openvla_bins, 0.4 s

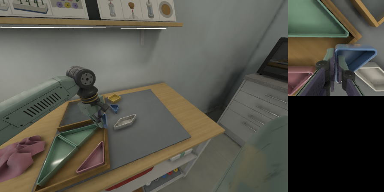R -221 134 480, 0 82 57, 40 -52 75, 3. Base. Camera 473, 0 -83 -56

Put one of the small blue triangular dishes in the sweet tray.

116 147 117 128 128 128 0 128 128 128
